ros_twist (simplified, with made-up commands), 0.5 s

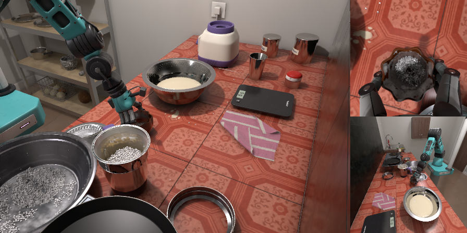R 473 293 39, 42 13 -90, 29 -96 0, 81, tips 0 -49 122, 19 41 123, 0 46 123, -19 42 123. Camera 913 -242 571, -39 70 -60, 88 48 -2

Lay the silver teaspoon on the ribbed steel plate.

twist: {linear: {x: 0.005, y: -0.002, z: 0.022}, angular: {x: 0.00, y: 0.00, z: 0.00}}
gripper: {position: 0.066}
thumb: {thumb_x: 0.000, thumb_y: 0.000, thumb_z: 0.000}
index: {index_x: 0.000, index_y: 0.000, index_z: 0.000}
middle: {middle_x: 0.000, middle_y: 0.000, middle_z: 0.000}
ring: {ring_x: 0.000, ring_y: 0.000, ring_z: 0.000}
